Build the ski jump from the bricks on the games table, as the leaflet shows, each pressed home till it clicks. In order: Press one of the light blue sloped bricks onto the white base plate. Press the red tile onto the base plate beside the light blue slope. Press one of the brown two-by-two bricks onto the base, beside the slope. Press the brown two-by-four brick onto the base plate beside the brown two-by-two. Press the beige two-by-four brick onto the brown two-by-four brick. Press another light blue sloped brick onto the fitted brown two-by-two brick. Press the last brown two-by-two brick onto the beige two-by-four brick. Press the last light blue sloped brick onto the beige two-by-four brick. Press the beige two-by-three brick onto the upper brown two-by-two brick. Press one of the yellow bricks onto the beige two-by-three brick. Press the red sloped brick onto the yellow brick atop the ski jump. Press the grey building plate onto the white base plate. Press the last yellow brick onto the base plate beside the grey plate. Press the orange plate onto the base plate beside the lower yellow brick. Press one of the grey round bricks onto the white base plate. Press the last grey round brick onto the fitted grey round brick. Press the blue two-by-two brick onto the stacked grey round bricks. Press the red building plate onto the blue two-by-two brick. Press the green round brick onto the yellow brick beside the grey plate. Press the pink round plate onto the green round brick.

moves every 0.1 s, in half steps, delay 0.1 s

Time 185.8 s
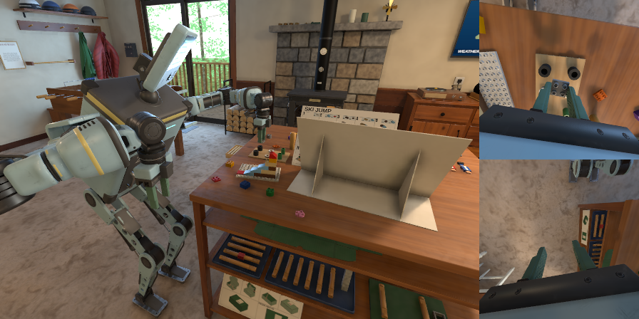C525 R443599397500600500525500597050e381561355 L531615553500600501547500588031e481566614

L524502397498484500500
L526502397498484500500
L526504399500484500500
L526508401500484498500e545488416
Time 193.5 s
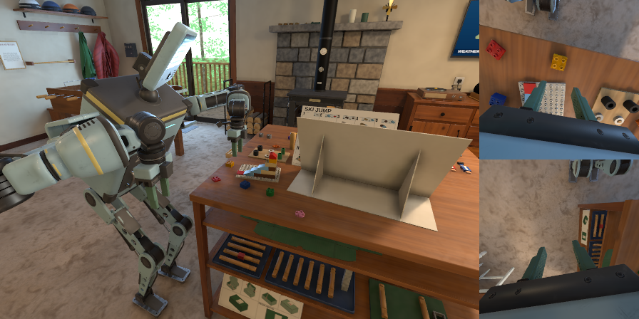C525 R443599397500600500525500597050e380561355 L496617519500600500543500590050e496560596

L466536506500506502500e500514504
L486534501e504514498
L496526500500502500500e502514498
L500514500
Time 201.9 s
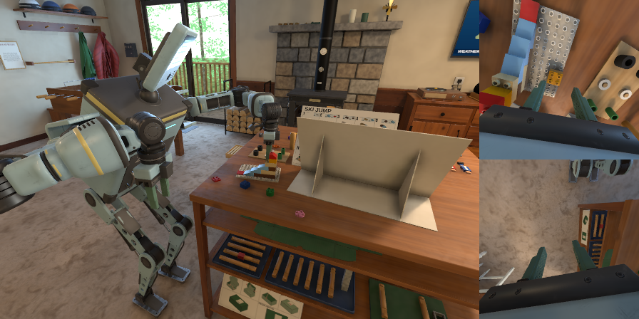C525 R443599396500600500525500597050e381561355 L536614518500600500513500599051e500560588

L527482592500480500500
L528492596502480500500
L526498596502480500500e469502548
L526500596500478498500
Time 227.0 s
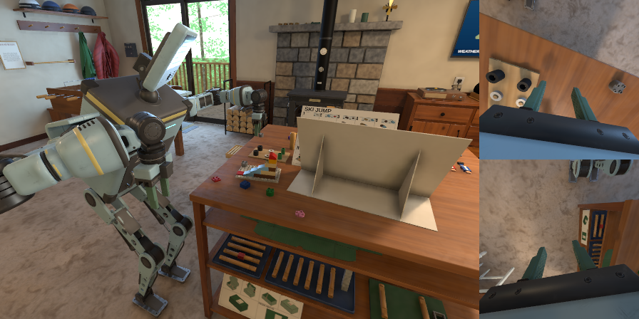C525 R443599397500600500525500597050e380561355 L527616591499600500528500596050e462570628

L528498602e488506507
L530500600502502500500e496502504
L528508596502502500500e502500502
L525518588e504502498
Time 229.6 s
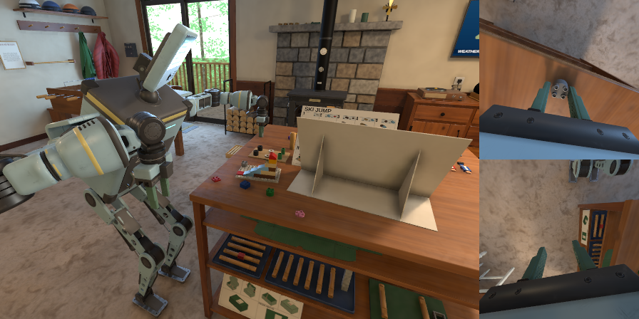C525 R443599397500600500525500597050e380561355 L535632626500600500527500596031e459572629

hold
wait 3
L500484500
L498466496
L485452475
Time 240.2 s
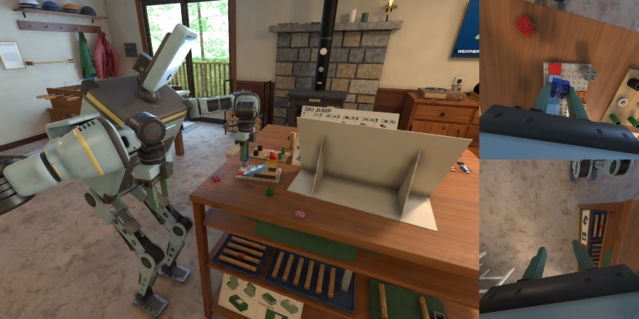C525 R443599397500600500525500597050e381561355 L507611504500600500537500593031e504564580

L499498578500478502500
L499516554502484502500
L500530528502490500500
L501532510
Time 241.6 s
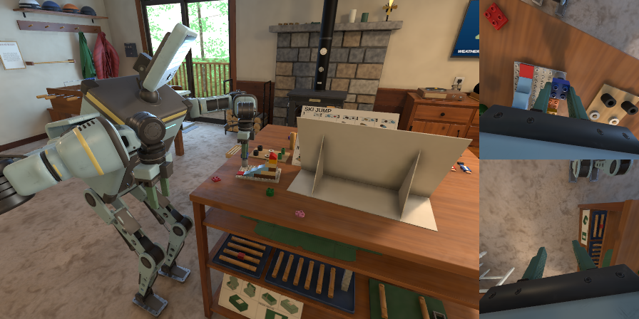C525 R443599397500600500525500597050e381561355 L507618516500600500524500597031e499569592

L500500500
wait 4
L500502500
L500504500
L500504500
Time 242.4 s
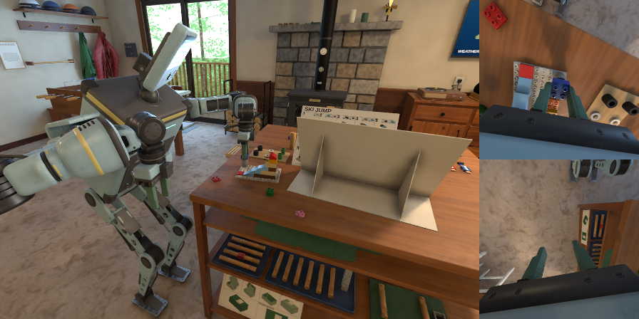C525 R443599397500600500525500597050e381561355 L507619516500600500524500597031e499569592

L500506500
L500510500
L500516502
L500522502
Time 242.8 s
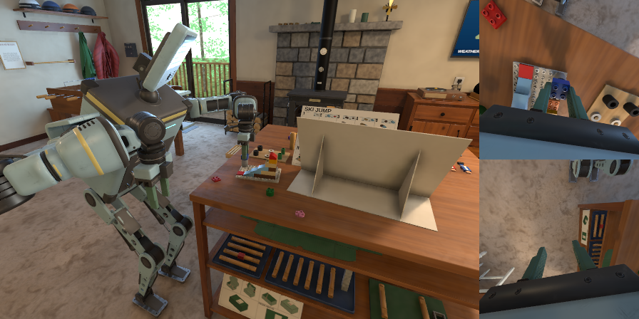C525 R443599397500600500525500597050e381561355 L507620516500600500524500597031e499569592

L500528502
L500530502
hold
hold
L500510502
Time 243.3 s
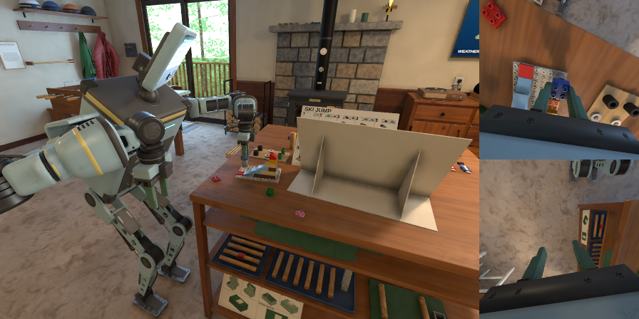C525 R443599397500600500525500597050e381561355 L507620516500600500524500597031e499569593

L500496502500500500500
L500492502
L498494500
hold
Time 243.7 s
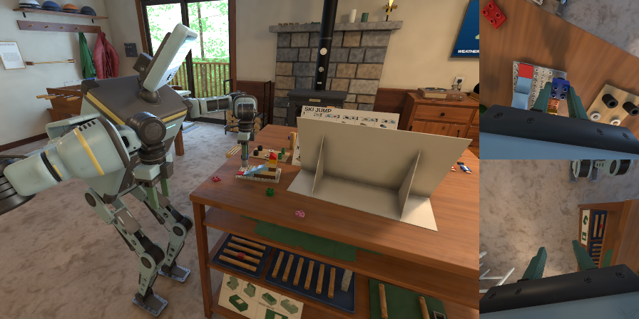C525 R443599397500600500525500597050e381561355 L507619517500600500524500597031e499569593

hold
hold
hold
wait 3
L500504500e500494500
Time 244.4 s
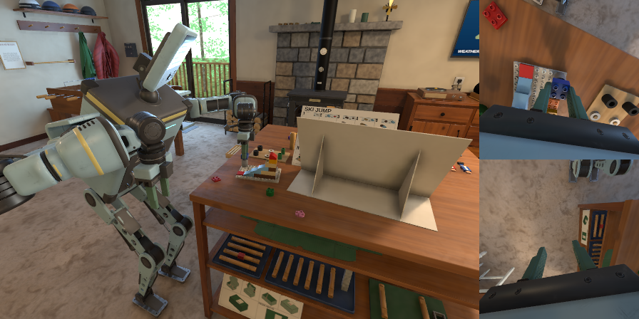C525 R443599397500600500525500597050e381561355 L507619516500600500524500597031e499569593

L500506500
L500510500
L500514500
L500520500
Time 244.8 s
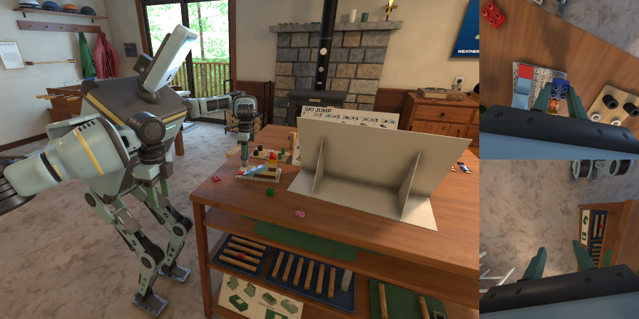C525 R443599397500600500525500597050e381562355 L507620516501600500524500597031e499569593

L500526500
L500528500
hold
hold
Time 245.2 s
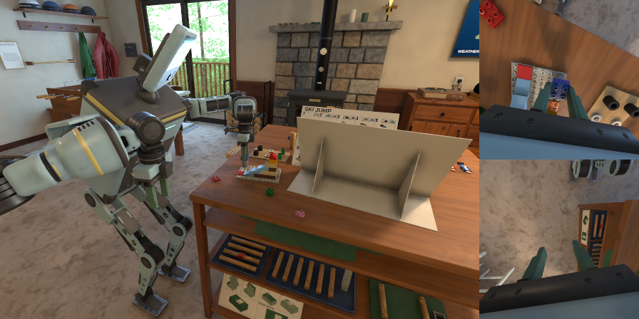C525 R443599397500600500525500597050e381562355 L507621516501600500524500597031e499569593

L500510500
L500504500498500502520
L500502500
hold
L500498500
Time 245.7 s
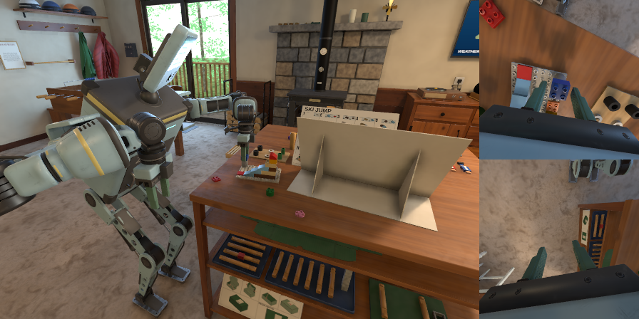C525 R443599397500600500525500597050e381562355 L507621516500600499524501597051e499570593

L500496500
L502486500
L498474498500502500500
L483462485500510500500
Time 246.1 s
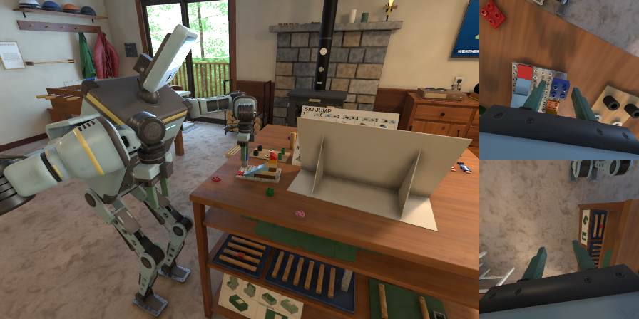C525 R443599397500600500525500597050e381562355 L507619516500600499524501597051e499568593

L466458470502520500500
L445468453502528500500
L429484440500534500500e526482433
L426496434500536500500e527482421
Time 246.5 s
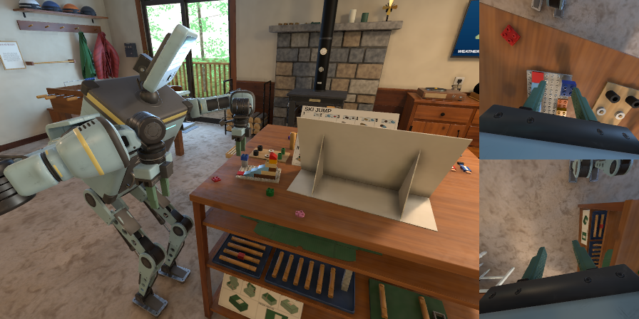C525 R443599397500600500525500597050e381562355 L500612510500600500537500593051e502566587

L426502434500536500500
L426510434500534502500
L428520436498534502500
L439538446498534500500
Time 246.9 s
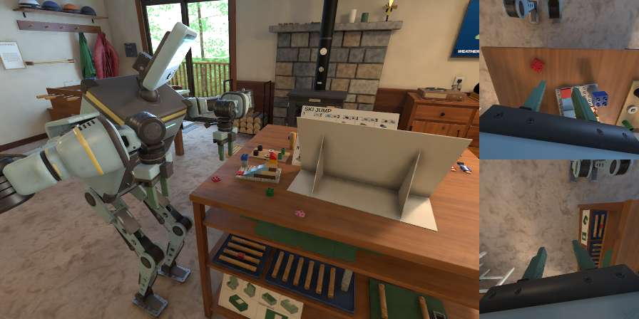C525 R443599397500600500525500597050e381561355 L484612495500600500560500580051e507563568

L454554461500530500500
L473556476500524500500e504530462
L487552489498518502500e501524484
L496540498
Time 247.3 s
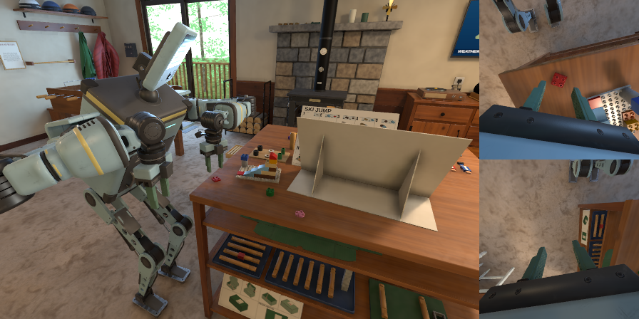C525 R443599397500600500525500597050e381562355 L474624486500600500578500563051e509570554

L500524500500502500500
L500512500
hold
hold
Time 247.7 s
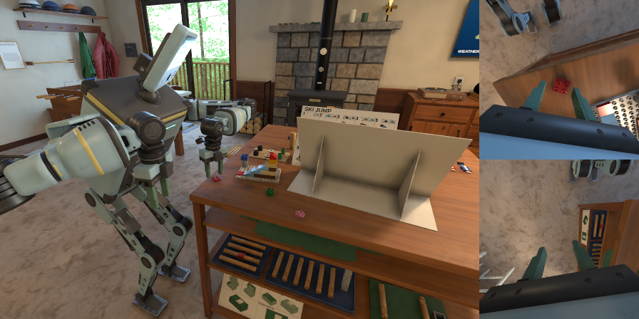C525 R443599397500600500525500597050e381562355 L473629486500600500579500561051e509572554

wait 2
L502502500500504500500
L506504500500508500500
L508506500500512500500
L508508500500512500500
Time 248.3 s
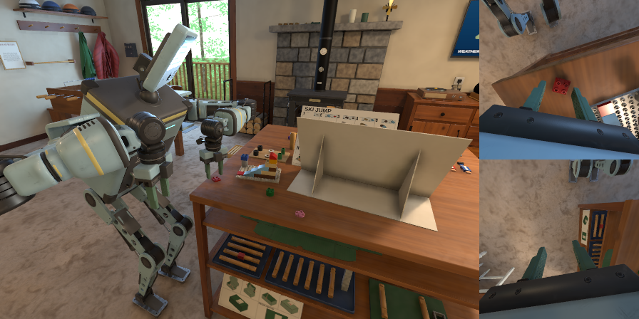C525 R443599397500600500525500597050e381562355 L474629486500600500581500559051e509572554

L504510500
L502510500
L500510500
L500512500
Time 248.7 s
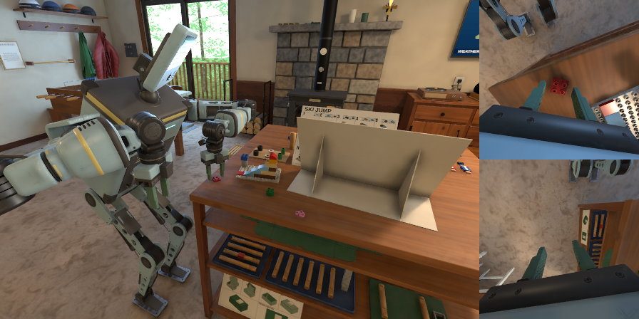C525 R443599397500600500525500597050e381562355 L475631486500600500584500555051e509573555

L500512500
L500512500
L500510500
L500510500
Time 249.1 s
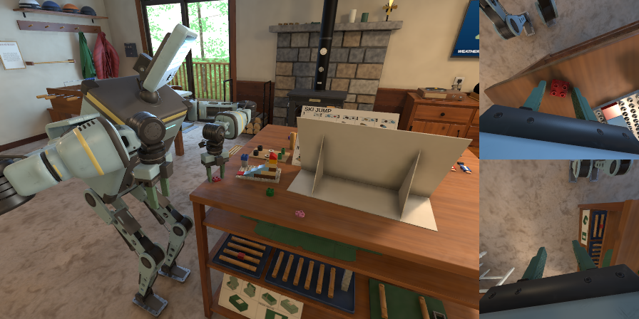C525 R443599397500600500525500597050e381562355 L475634486500600500584500555051e509575555

L500500500
hold
hold
hold
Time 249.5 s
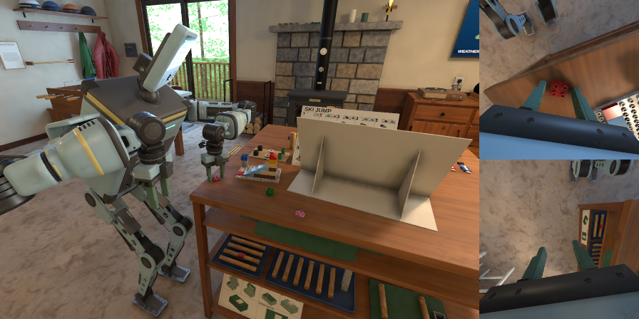C525 R443599397500600500525500597050e381562355 L475634486500600500584500555051e509575555

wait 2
L500496500
L500494500500500500460
L500496500500500500460
L500498500500500500460
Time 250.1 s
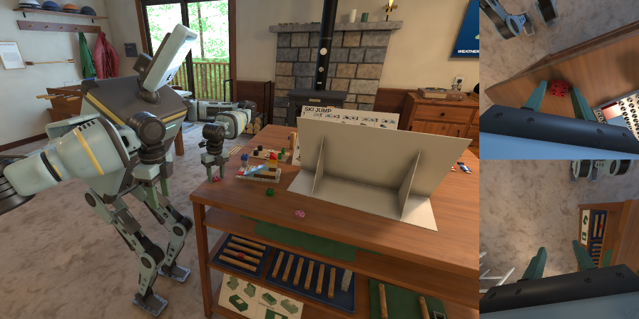C525 R443599397500600500525500597050e381562355 L475633486500600500584500555041e509575555

hold
hold
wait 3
L500488500
L502474502500498500500
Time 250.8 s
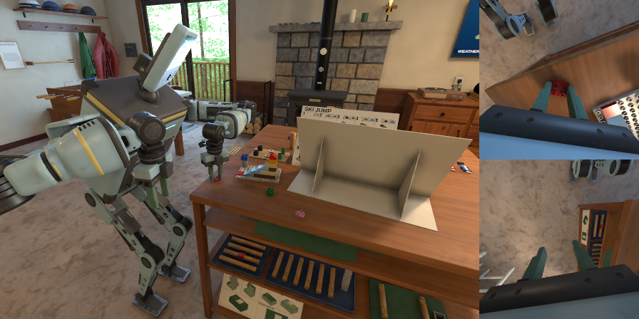C525 R443599397500600500525500597050e381562355 L475633486500600500584500555031e509575555

L513456511500488500500
L527444524500476500500
L544442541500466500500
L555448551500462500500
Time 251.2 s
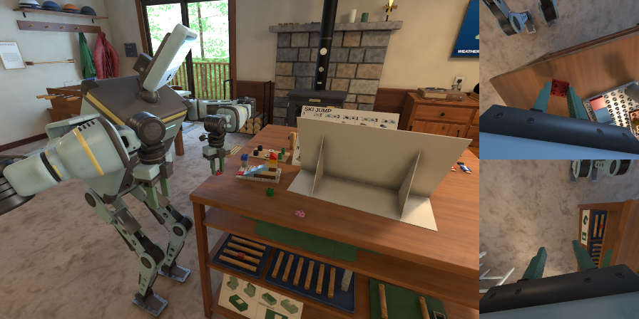C525 R443599397500600500525500597050e381562355 L478624489500600500578500562031e509570559

L563454558502460500500
L567458560502460500500e479476579
L567462562500462500500
L565466560500462500500
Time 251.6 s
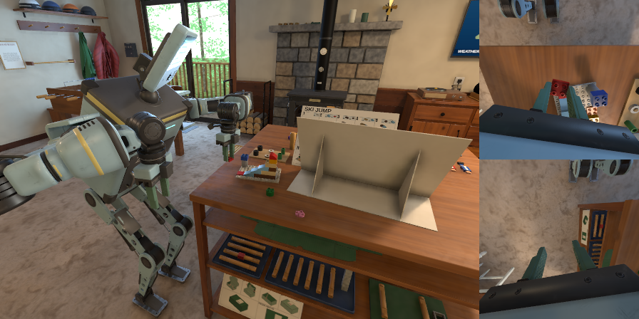C525 R443599397500600500525500597050e381562355 L491613501500600500557500582031e505565576

L565474558502464500500
L559488552502468500500
L540510536500474498500
L523528521500482498500
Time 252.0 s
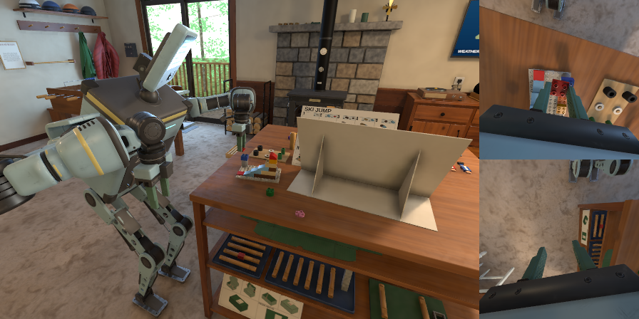C525 R443599397500600500525500597050e381562355 L504608513499600500533501594031e500564589

L510530509
L504522502500498500500
L498512500
hold
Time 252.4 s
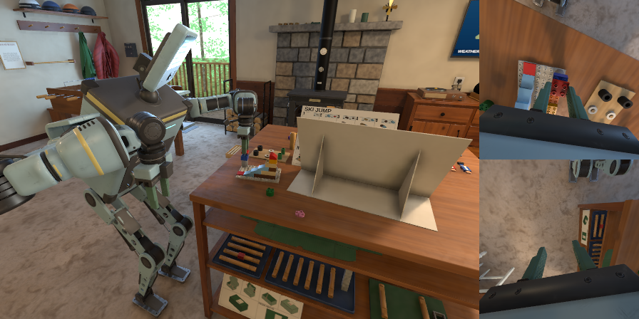C525 R443599397500600500525500597050e381562355 L507613516500600500525500597031e499567592

hold
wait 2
L500504500500498500500
L500508500
L500508500
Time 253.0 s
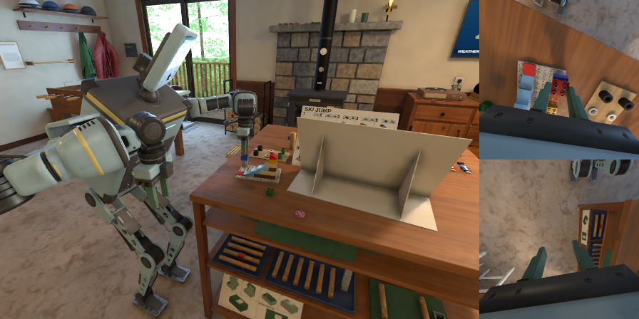C525 R443599397500600500525500597050e381562355 L507614516500600500524501597031e499567592

hold
hold
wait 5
L498502500
L498504500
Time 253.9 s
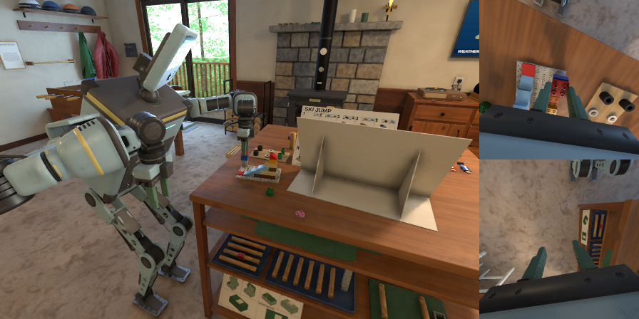C525 R443599397500600500525500597050e381562355 L507615516500600500524501597031e499568592

L500506500
L500510500
L500514500
L500520500e500502500
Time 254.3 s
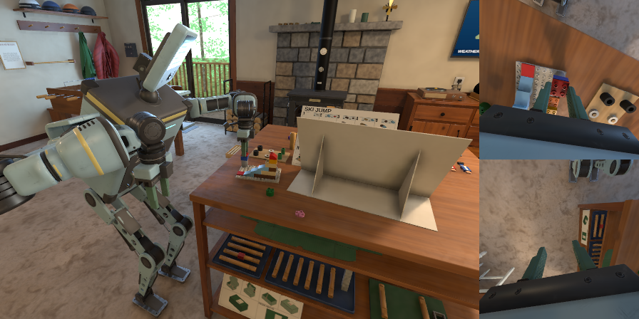C525 R443599397500600500525500597050e381562355 L507616516500600499524500597031e499568593

L500524500500500500500e500504500
Le500506500
hold
hold
hold
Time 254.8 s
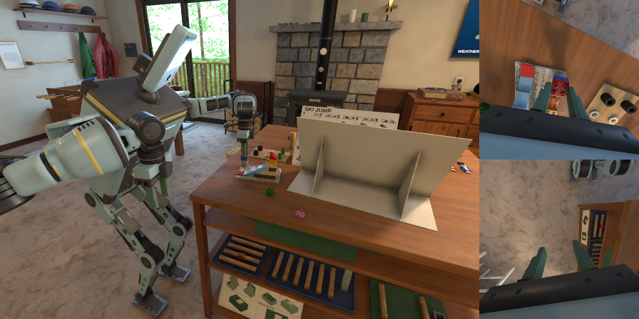C525 R443599397500600500525500597050e381562355 L507617516501600499524500597031e499568593

L500512500
L500504500500500502519
L500502500
L500500500
hold
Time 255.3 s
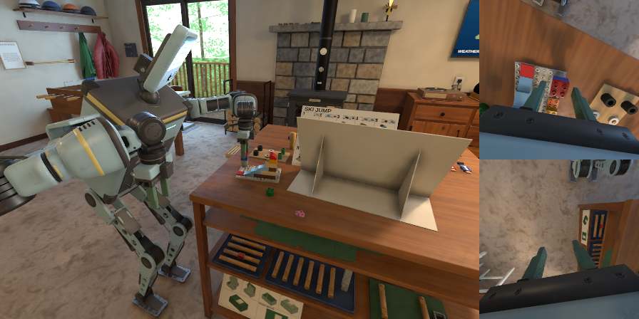C525 R443599397500600500525500597050e381562355 L507617516500600499524501597050e499568593

L500496500
L500484498500498500500
L502470494500494500500
L514462471500480500500
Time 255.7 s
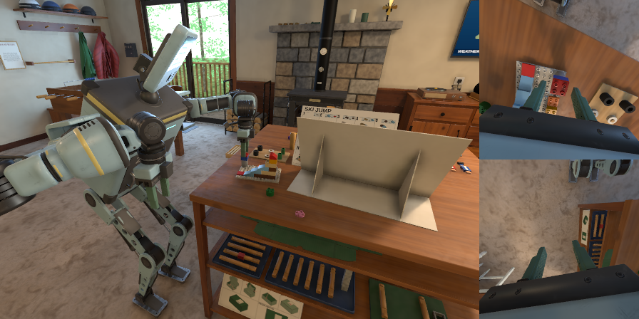C525 R443599397500600500525500597050e381562355 L507614516500600499522501598050e499567592

L523460441500464500500
L533472416500452498500e533474416
L540486404502448498500
L542496400500448500500
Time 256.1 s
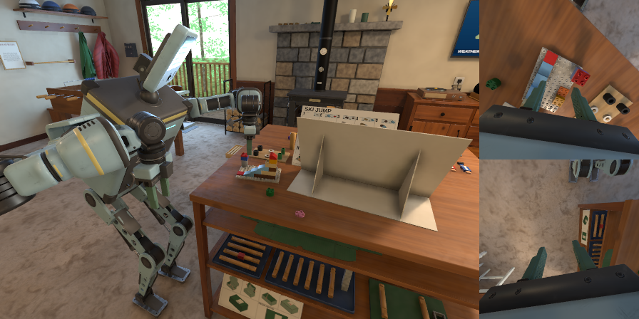C525 R443599397500600500525500597050e381562355 L513608502500600500494500600050e504563581

L540500400500450500500
L540502400500448498500
L542502400500448498500
L542508400498448498500e500492396
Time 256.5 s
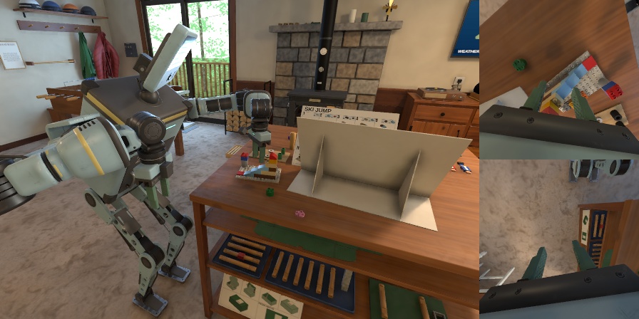C525 R443599397500600500525500597050e381562355 L522607481500600500457500590050e508561558

L540518402498448498500
L535536416498450498500
L528556432500454500500
L518566459500462500500
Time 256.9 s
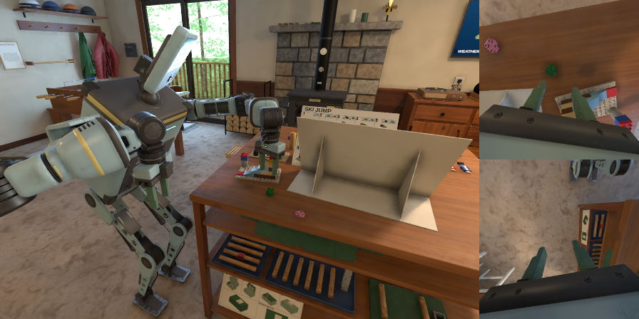C525 R443599397500600500525500597050e381562355 L530614460499600500424499565050e506564532

L509562482498470498500
L502546496498484498500
L502530500
L500516500
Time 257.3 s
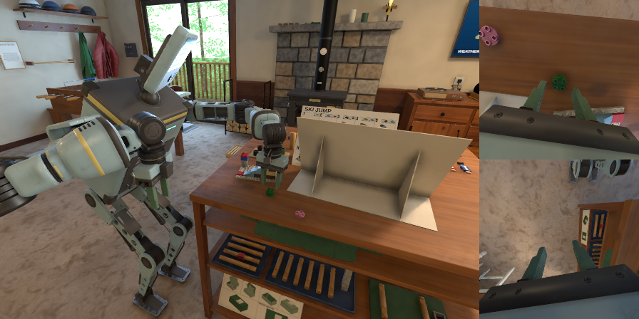C525 R443599397500600500525500597050e381562355 L531624457500600500415500553050e506569530

L500506500
hold
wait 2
L502506502500486500500
L502514504500474500500
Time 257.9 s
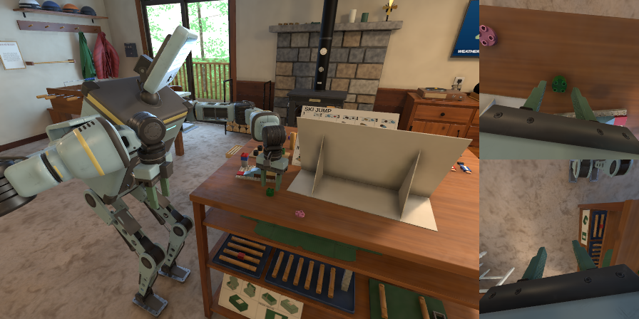C525 R443599397500600500525500597050e381562355 L531625457500600500416500554050e506570530

L502522502500482500500
L500526500500494500500
L500522500
L500514500
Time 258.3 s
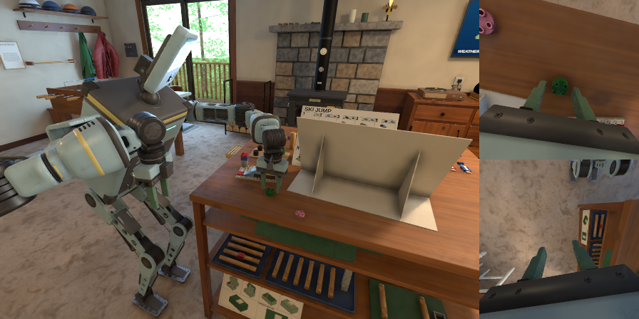C525 R443599397500600500525500597050e381562355 L532630458500600500410500543050e506573530

L500506500
hold
L500500500500500500460
L500500500500500500460
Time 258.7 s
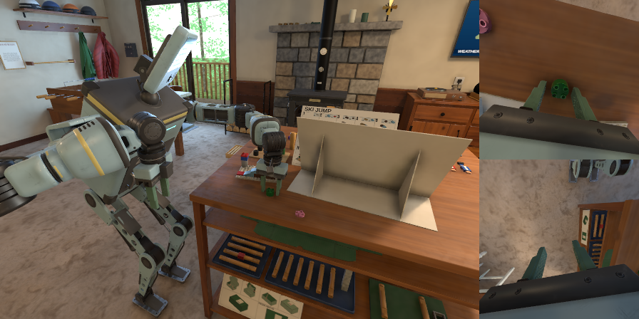C525 R443599397500600500525500597050e381562355 L532631458500600500410500543049e506573530

L500500500500500500460
L500500500500500500469
hold
hold
L500486500
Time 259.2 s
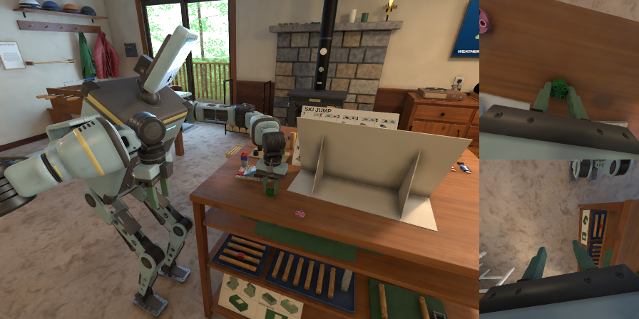C525 R443599397500600500525500597050e381562355 L532631458500600500410500543030e506573530

L500470502500504500500
L496446508500518500500
L487430519500534500500e505460522
L473432543500544500500e509460551
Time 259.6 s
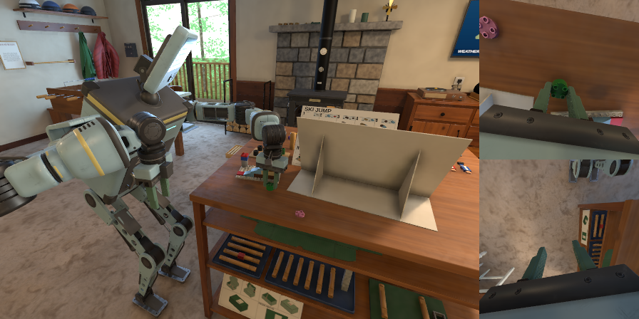C525 R443599397500600500525500597050e381562355 L530621460500600500416501554030e507568533

L462444564500548502500e512472571
L453466577502550502500e509484587
L449482585502552502500e505490594
L449492589500552502500
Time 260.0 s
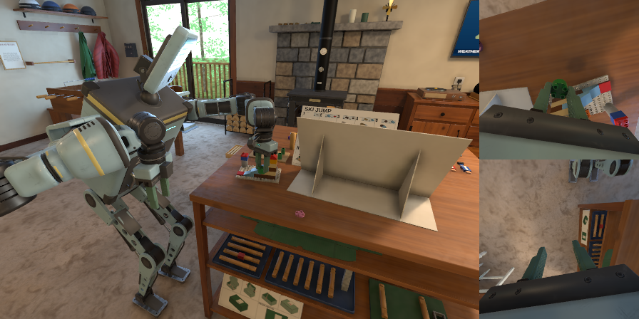C525 R443599397500600500525500597050e381563355 L522612473501600500438501578030e508564546

L456498594500550502500
L478500595502550502500
L507498595502552502500
L541498583502552502500
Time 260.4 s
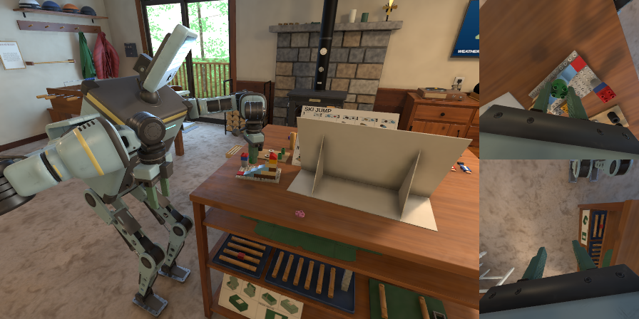C525 R443599397500600500525500597050e381562355 L515612493500600500472500596030e508564567

L568500566502550502500
L577510551502546502500
L572522540500544500500
L549536527500536498500e497510512
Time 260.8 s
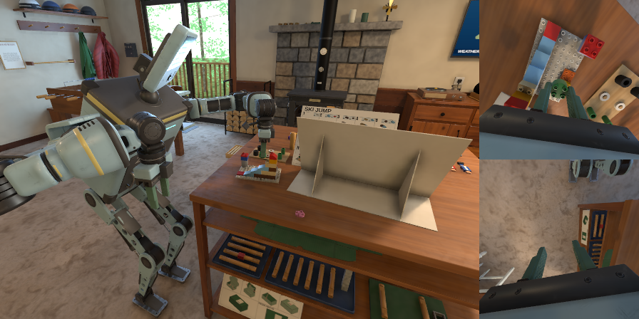C525 R443599397500600500525500597050e381562355 L529613507499600500508500600030e505567578

L525542513500526498500
L510536505500514500500
L502524500
L500514500
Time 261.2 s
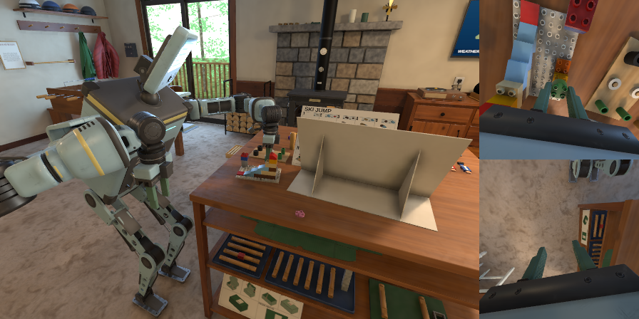C525 R443599397500600500525500597050e381563355 L534620509499600501524500597030e505569580

hold
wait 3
L500506500498498500500
L500512500
L500510500500498498500
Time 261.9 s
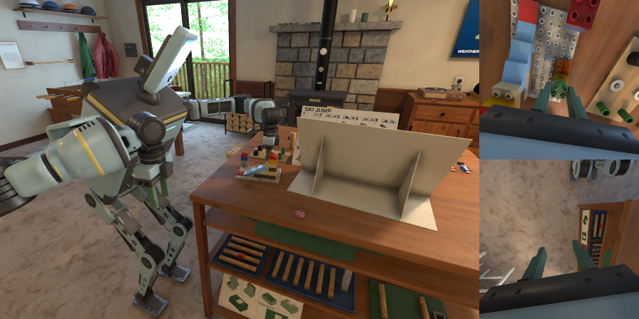C525 R443599397500600500525500597050e381563355 L534622510499600500523500597030e504571580

L498504500
L498500500500500500500
hold
hold
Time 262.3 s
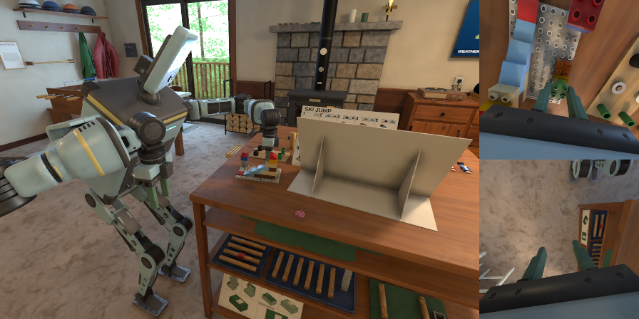C525 R443599397500600500525500597050e381563355 L534623510500600500523500597030e504571580

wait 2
L500502500
L502502500
L502504500
L500506500
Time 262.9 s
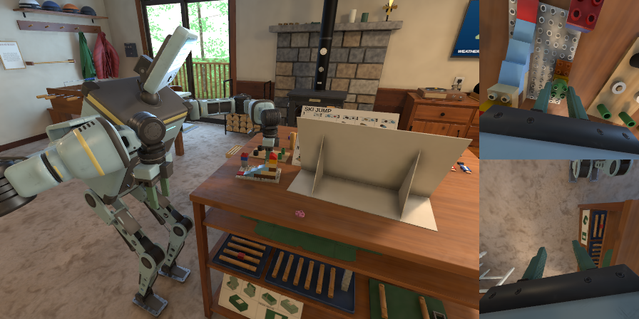C525 R443599397500600500525500597050e381563355 L534624510500600500523500597030e504571580

L500510500
L500514500
L500522500
L500526500
